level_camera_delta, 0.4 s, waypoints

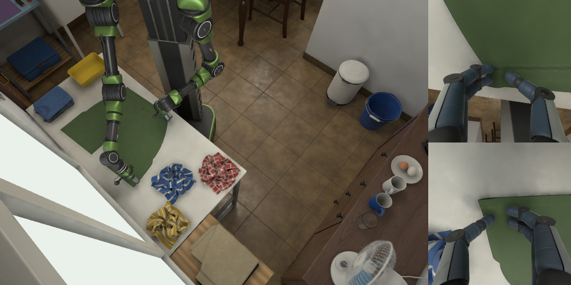R -509 1565 502, 0 100 0, -84 0 55, 19, tips 0 -17 143, 12 19 145, -12 19 145. L -356 1565 902, 0 100 0, -81 1 59, 19, tips 0 18 143, 12 -18 145, -12 -18 145. Base. Camera 1827, -3 91 42, 100 3 0

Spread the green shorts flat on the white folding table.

R496503502500501500481t500514496i500487497m500486497 L497502502499500500481t500492498i500508499m500508500 B500500500
